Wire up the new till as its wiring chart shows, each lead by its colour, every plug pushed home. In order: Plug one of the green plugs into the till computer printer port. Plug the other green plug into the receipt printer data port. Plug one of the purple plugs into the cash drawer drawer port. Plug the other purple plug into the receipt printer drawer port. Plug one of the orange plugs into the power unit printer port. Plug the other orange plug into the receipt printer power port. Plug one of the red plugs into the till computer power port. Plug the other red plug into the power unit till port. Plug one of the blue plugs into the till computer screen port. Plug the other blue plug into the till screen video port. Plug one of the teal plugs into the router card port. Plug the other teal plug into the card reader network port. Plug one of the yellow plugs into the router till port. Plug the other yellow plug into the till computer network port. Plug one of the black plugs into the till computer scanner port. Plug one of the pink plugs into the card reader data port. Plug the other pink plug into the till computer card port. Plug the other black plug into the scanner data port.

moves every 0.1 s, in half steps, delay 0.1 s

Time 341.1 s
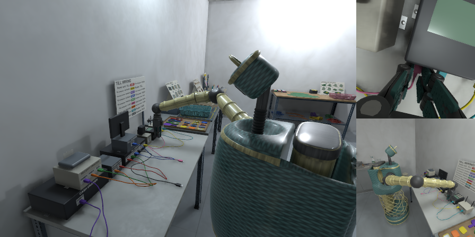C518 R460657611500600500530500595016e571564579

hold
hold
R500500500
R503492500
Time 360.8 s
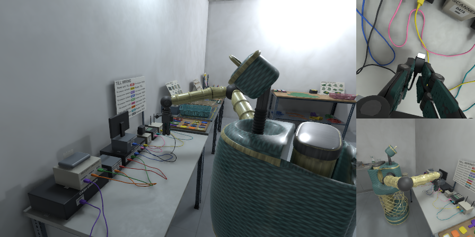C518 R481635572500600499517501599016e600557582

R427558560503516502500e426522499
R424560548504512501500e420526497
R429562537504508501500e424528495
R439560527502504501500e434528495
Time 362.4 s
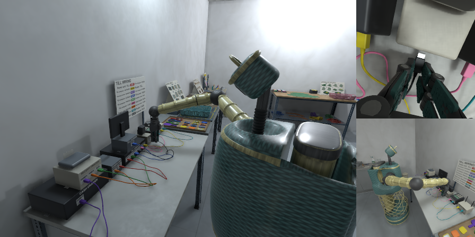C518 R458657587500600500531500595016e574568581

R490500500500498500500
R489500502
R488500503
R488500503
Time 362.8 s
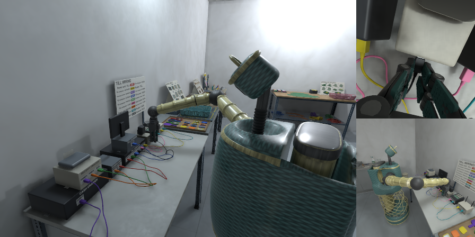C518 R456657588500600500530500595016e572568580

R486500505
R482500504
R482500504
R485500504
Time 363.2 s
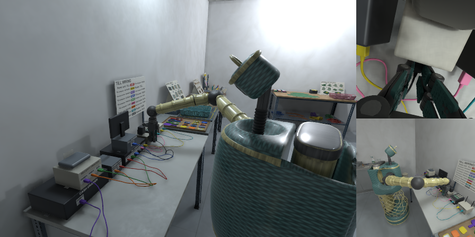C518 R454657588501600500530500595016e570569580

hold
hold
R493500502
R497500500
R500500500
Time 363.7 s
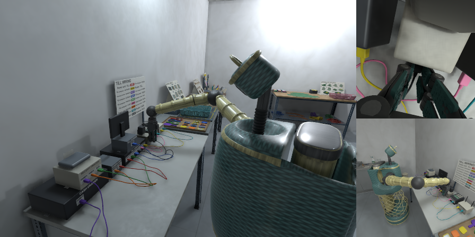C518 R454657588501600499530500595016e569568579

R501500498
R503500500
hold
hold
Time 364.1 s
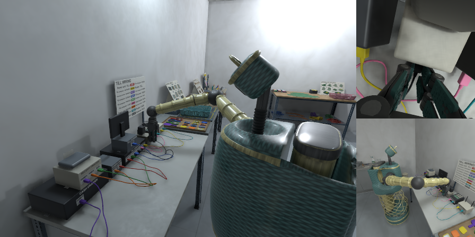C518 R454657588500600500530500595016e570568580

R500500500500500500514
hold
hold
hold
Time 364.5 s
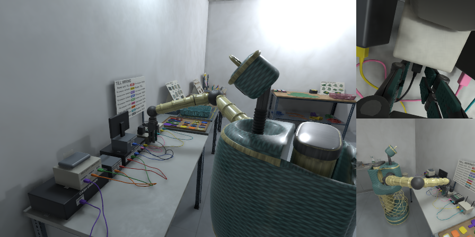C518 R454657589500600500530500595030e570568580

R504490498e506500502
R510476497e513494502
R523462500e528484503
R539452505e544478505
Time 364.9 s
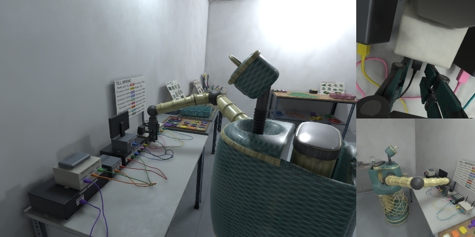C518 R455655589500600500530500595030e572568580

R557452521500500500497e563482510
R569460535e569490512
R567472551e564496511
R556482568e550504510
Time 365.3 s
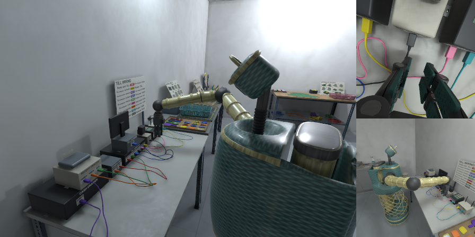C518 R466646593499600500530500595027e584564582

R544488584e534510508
R539494597e522514507
R533498603e511516506
R524500598501500498500e496516505
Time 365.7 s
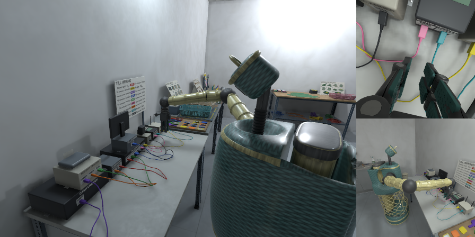C518 R477643610499600500530501595027e593566584

R507500590e478518503
R488500586
R472508577
R464522561
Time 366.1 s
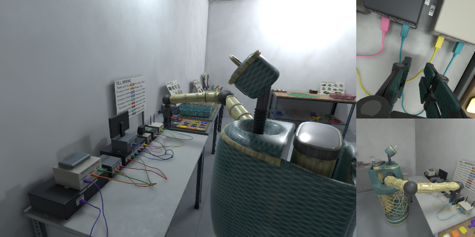C518 R479643631500600499530501595027e589570584

R465530539
R474532521
R482526507
R490512497
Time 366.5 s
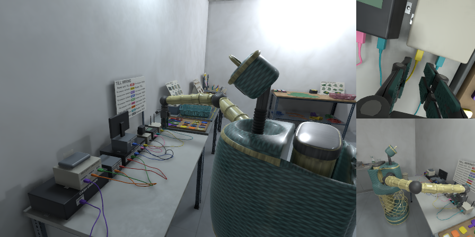C518 R473649641500600499530501595027e577574583

hold
hold
hold
R497508500500500500503
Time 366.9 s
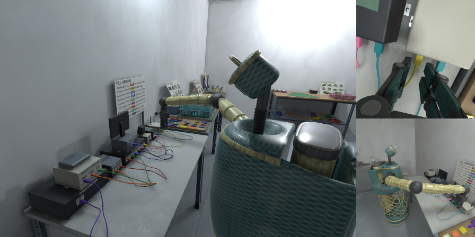C518 R472650641500600500530500595027e576575583

R496516499500500500504e496514502
R496524499e498520503
R500526500
R500522500
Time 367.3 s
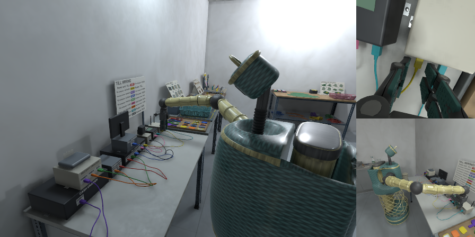C518 R471654641500600500530500595031e575577583

R500516500
R500510497
hold
hold
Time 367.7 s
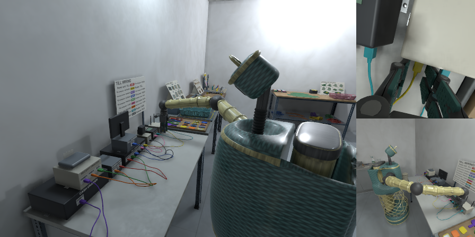C518 R471658641500600500530500595031e575579584

R500496500500502500469
hold
hold
R497500498
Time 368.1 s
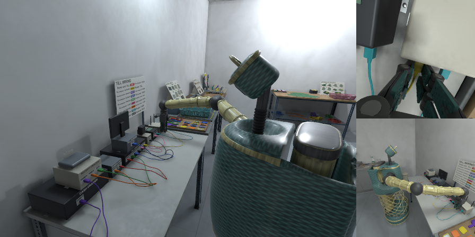C518 R471658641500600500531500595014e575579584

hold
R494500498
R493500500500498500500
R489500502
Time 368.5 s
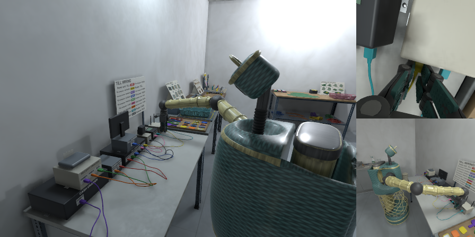C518 R471658641500600500531500595014e575579584

R487500500
R487500500502500501500
hold
R490500500
R494500498
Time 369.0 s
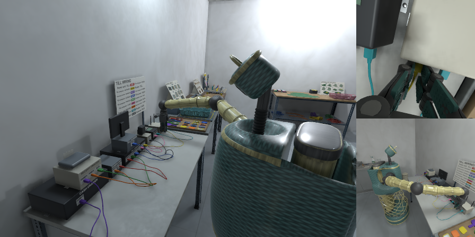C518 R471658641501600500530500595014e574579583

R497500498
R498500496
R498500496
R501500498
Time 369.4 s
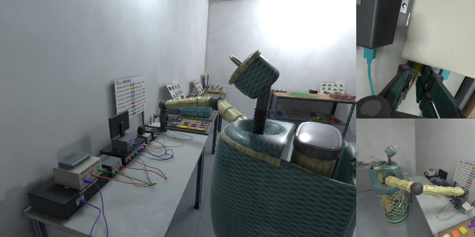C518 R471658641500600500531500595014e575578584

hold
hold
R500500497500500500514
hold
hold
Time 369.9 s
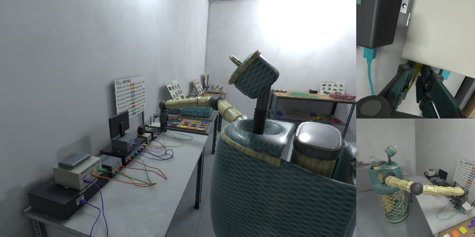C518 R471658641500600500531500595019e575578584

hold
R501490498
R505474496
R511462496
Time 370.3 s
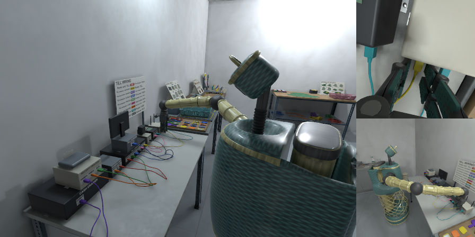C518 R472657641500600500530500595028e575578584

R512460494
R515466494500500500503e520488503
R518478489
R536480485500500500508
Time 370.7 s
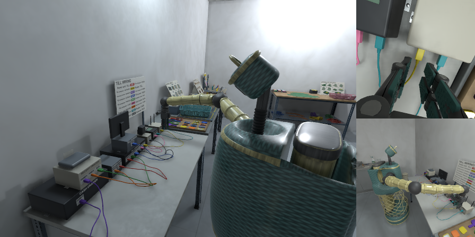C518 R475649640500600500530500595031e579574584

R561472479
R581464473498500499507e594482508
R589462469e604486506
R590466468498500499510e604486501
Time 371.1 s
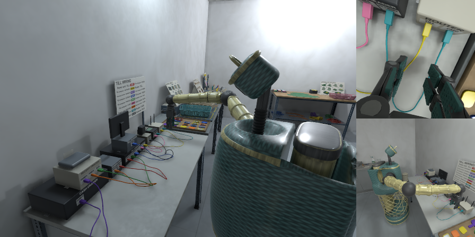C518 R489643635500600501530499595043e595570585

R590464468e604492499
R593464467498500499511e604500496
R596468470e604504491
R594472468498500499515e601510489
